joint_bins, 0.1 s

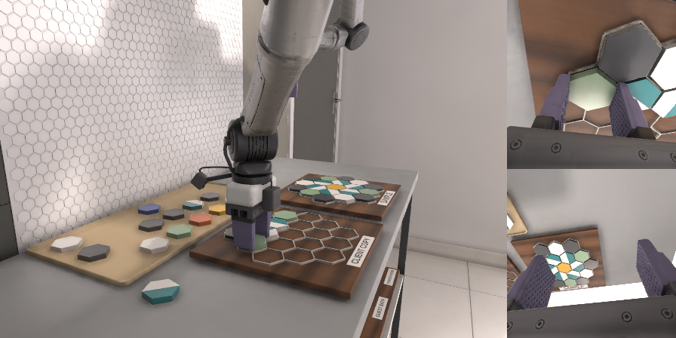R joints 14 57 -64 137 35 -88 71, 230 -230 266, 0 0 -100, 0 -100 0, 94. L joints -36 44 -34 101 10 -47 46, 50 328 38, 0 0 -100, 1 -100 0, 47. Torso joints 679. Base. Camera -243 872 309, 46 -86 -23, -88 -47 0

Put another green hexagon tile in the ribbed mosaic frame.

128 128 128 128 128 128 128 255 128 128 128 128 128 128 128 154 128 128 128 128
